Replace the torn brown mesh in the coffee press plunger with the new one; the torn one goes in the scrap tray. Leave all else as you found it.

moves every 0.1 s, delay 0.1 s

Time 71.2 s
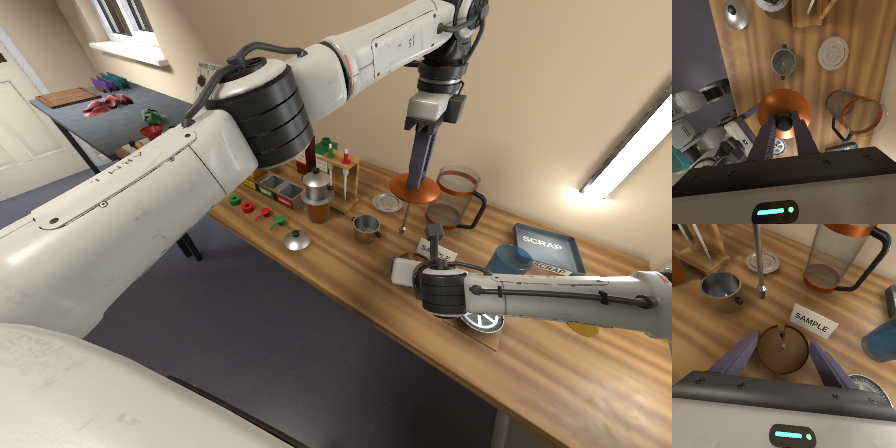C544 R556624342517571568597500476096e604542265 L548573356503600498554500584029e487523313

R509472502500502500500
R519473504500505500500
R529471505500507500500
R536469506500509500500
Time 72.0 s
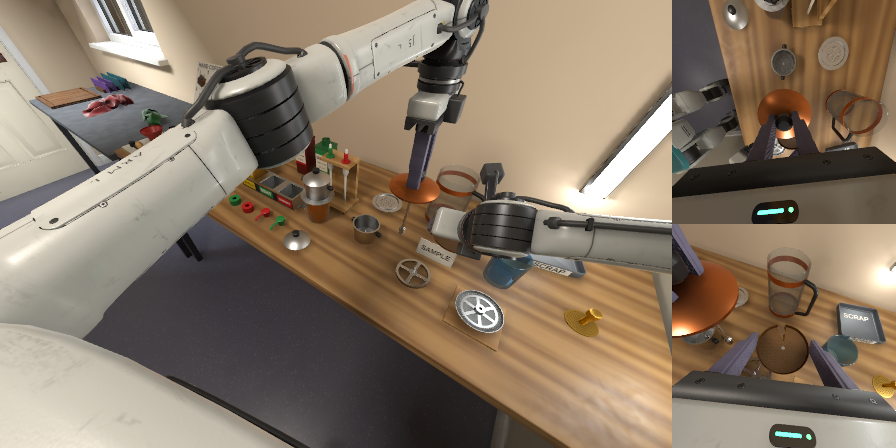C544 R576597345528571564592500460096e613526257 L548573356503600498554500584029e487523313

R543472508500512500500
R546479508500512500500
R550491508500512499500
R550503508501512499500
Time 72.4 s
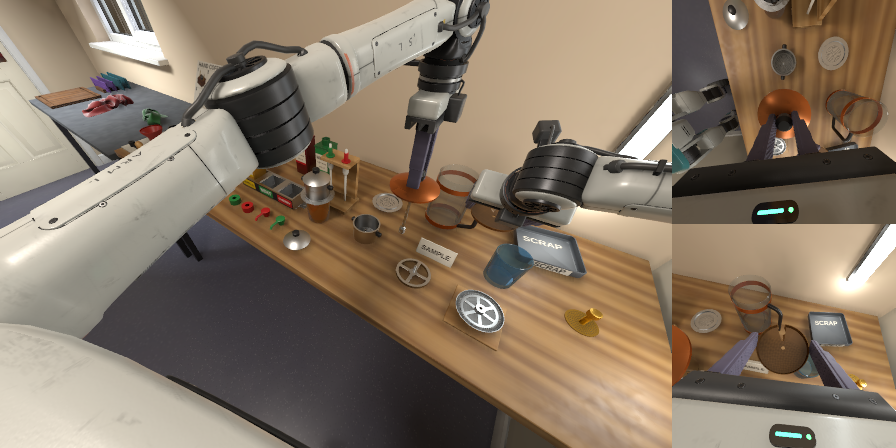C544 R595585348539572558583500445096e616520253 L548572356503600498554500584029e488522313

R548515508501512500500
R545524508500512500500
R541530507500511500500
R538533506501510499500
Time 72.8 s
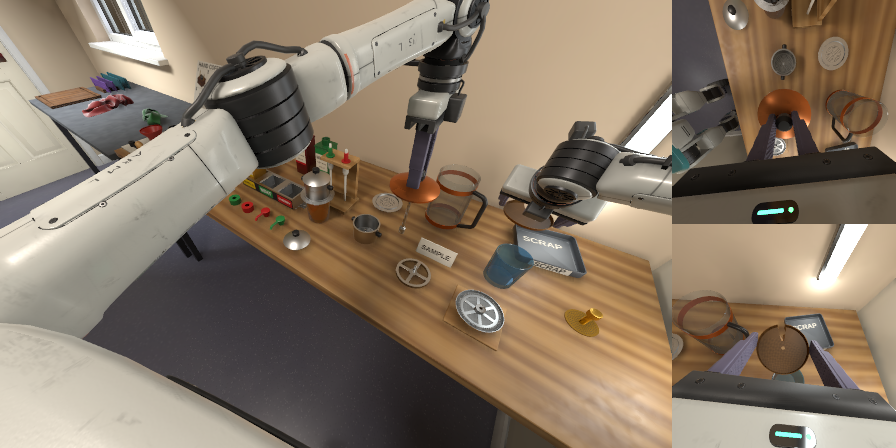C544 R616591352549572550572500430096e617525253 L548572356503600498554500584029e488522313

R538534506501509499500
R537534506500509500500e492518509
R535532506500509500500
R532529505500508500500
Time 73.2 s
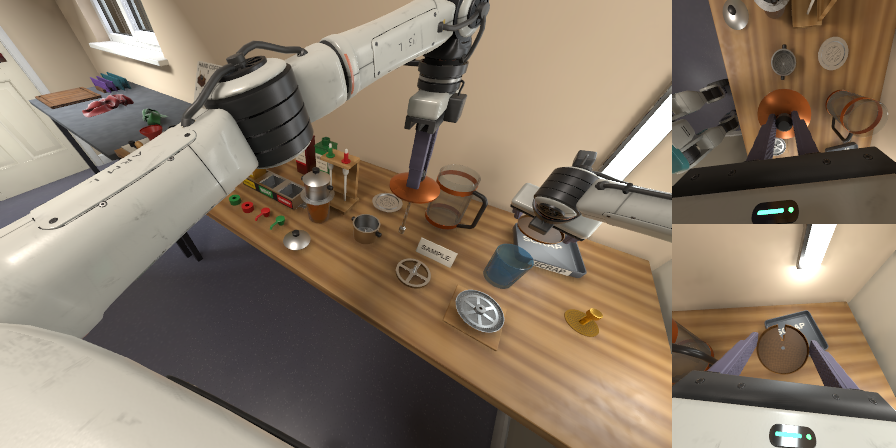C544 R633606354556571542561500420096e614534257 L548573356503600498554500584029e487523313

R524523504501506500500
R516515503501504500500
R507507502
R502502501500501499500
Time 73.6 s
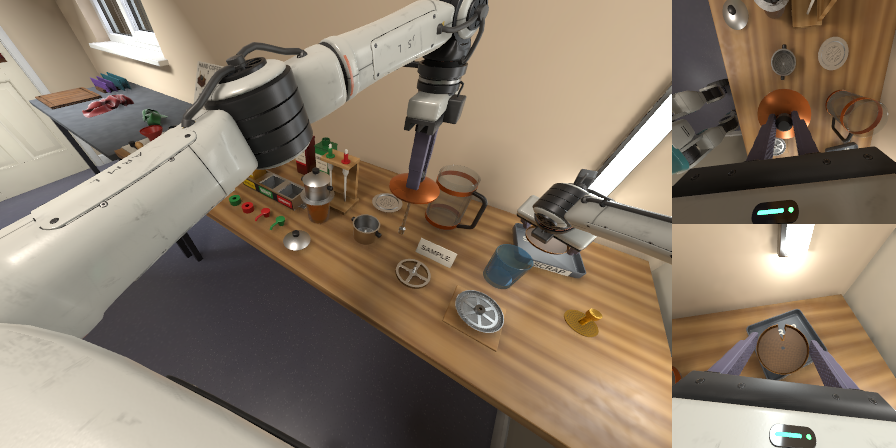C544 R644616356560571537552500415096e610542261 L548573356503600498554500584029e487523313

hold
R500500500500500500500
hold
hold
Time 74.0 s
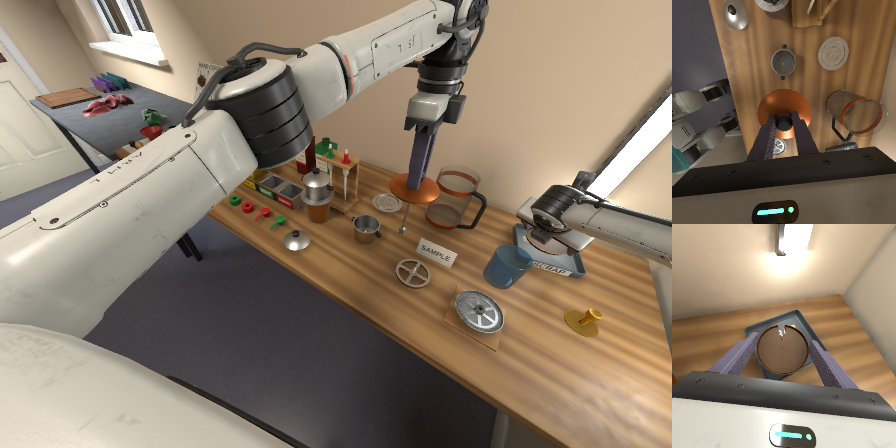C544 R645617356560571536552500414096e609543261 L548573356503600498554500584029e487523313

R507503502
R514508505
R515514506
R514517505
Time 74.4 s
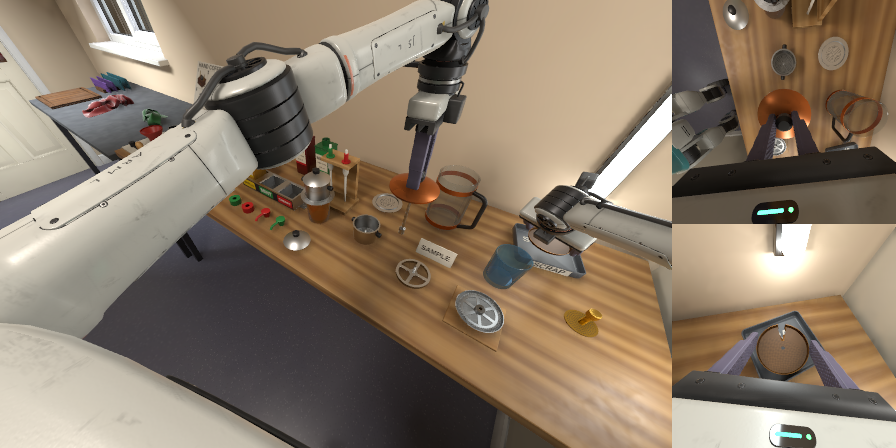C544 R648618357560571536552500414096e608544262 L548573356503600498554500584029e487523313

R508519503
R503519501
R500515501
R500509500500500500510
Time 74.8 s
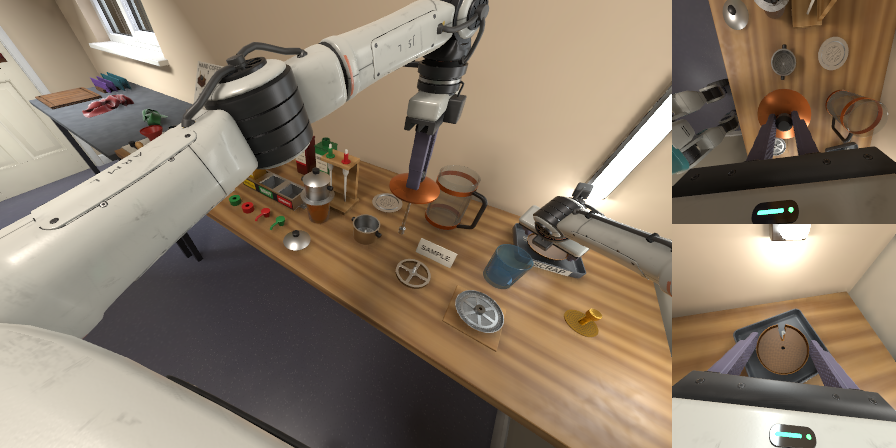C544 R652626358560571536552500414096e603551264 L548573356503600498554500584029e487523313

R499504500500500500506
hold
hold
hold
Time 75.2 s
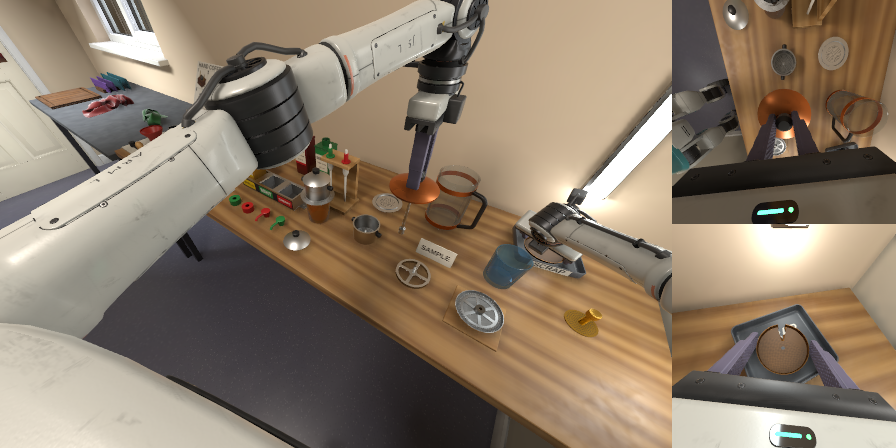C544 R651629358560571536552500414096e602553265 L548573356503600498554500584029e487523313

hold
R500498500
R500488500
R498477499
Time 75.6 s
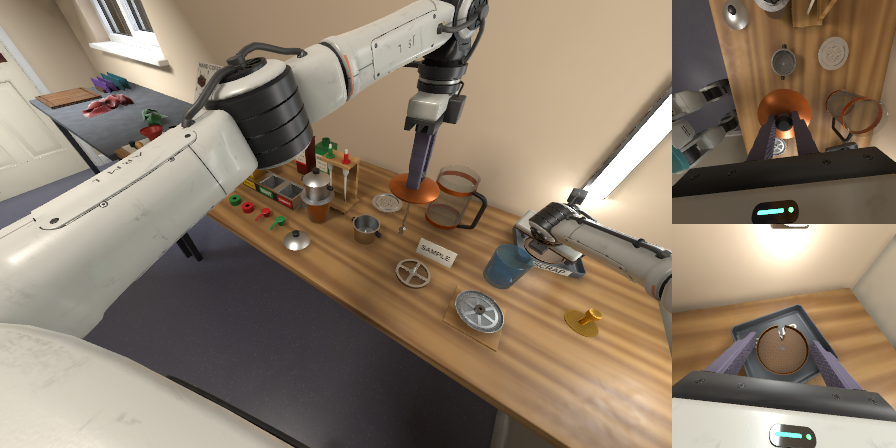C544 R651628358560571536552500414102e602553265 L548573356503600498554500584029e487523313

R490470494
R480468489e521469487
R472465488500499500500
R466464489500499499503
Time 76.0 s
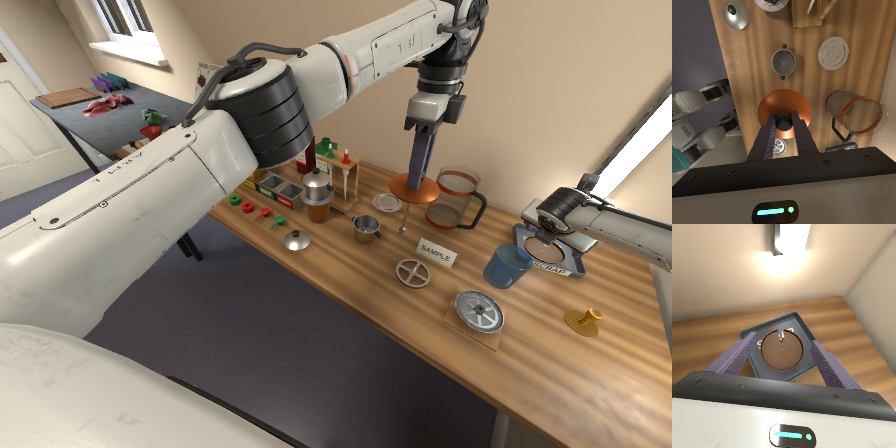C544 R647616356560571537552500415102e609543261 L548573356503600498554500584029e487523313

R461467488500498499500
R458473484500497499505
R456483479501497499500
R455492475501496499500
